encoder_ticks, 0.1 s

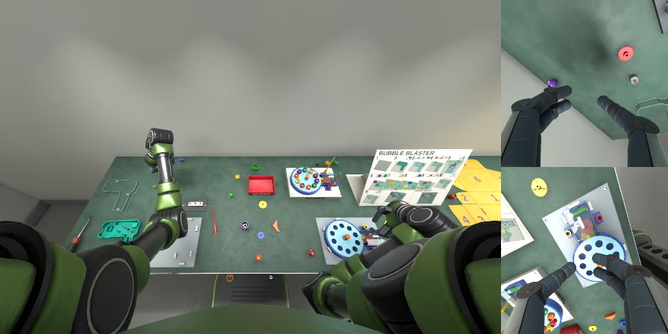R joints 58 -6 138 24 -98 153, 296 -482 914, 0 0 -100, -94 34 0, 24, tips 0 -21 145, 12 20 146, -12 20 146. L joints 15 26 86 -40 -111 -67, 611 443 864, 30 15 -94, -71 69 -12, 38, tips 0 28 145, 12 -27 147, -12 -27 147. Torso joints 569. Base. Head 0 54. Camera 105 0 1565, 58 0 -81, 0 -100 0
2712,1985,3618,2325,929,3783,24,0,-21,145,12,20,146,-12,20,146,2223,2345,3024,1597,783,1288,38,0,28,145,12,-27,147,-12,-27,147,569,0,0,2048,2048,2667

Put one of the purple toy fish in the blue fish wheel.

2713,1985,3618,2325,928,3783,24,0,-22,145,12,20,146,-12,20,146,2214,2451,2850,1590,836,1116,38,0,28,145,12,-27,147,-12,-27,147,569,0,0,2048,2048,2667
